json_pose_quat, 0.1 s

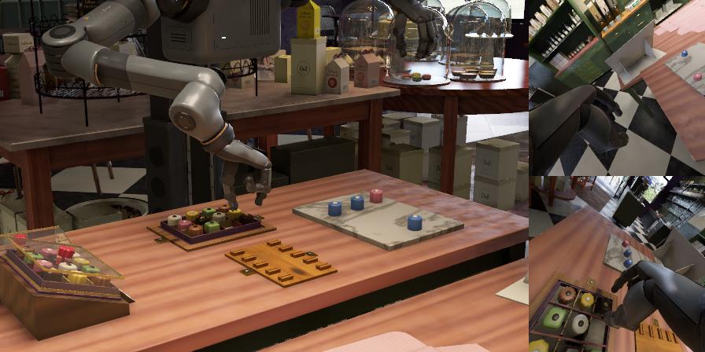R 483 -349 58, 1 2 -100, 43 90 2, 23, tips 17 18 124, 26 71 125, 6 44 75, -13 40 66. L 451 243 291, 0 0 -100, -100 0 0, 32, tips 17 -23 124, 26 -71 125, 6 -71 124, -15 -72 121. Camera 1509 -1359 506, -67 69 -27, 72 70 -1
{"right": {"position": [0.483, -0.349, 0.058], "rotation": [0.002, 0.219, 0.976, 0.010], "gripper": 0.023, "thumb": [0.017, 0.018, 0.124], "index": [0.026, 0.071, 0.125], "middle": [0.006, 0.044, 0.075], "ring": [-0.013, 0.040, 0.066]}, "left": {"position": [0.451, 0.243, 0.291], "rotation": [0.000, -0.707, 0.707, 0.000], "gripper": 0.032, "thumb": [0.017, -0.023, 0.124], "index": [0.026, -0.071, 0.125], "middle": [0.006, -0.071, 0.124], "ring": [-0.015, -0.072, 0.121]}}

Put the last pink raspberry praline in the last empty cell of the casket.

{"right": {"position": [0.492, -0.323, 0.082], "rotation": [0.003, 0.258, 0.966, 0.010], "gripper": 0.019, "thumb": [0.017, 0.022, 0.124], "index": [0.026, 0.070, 0.125], "ring": [-0.013, 0.041, 0.066]}, "left": {"position": [0.451, 0.244, 0.291], "ring": [-0.015, -0.071, 0.121]}}
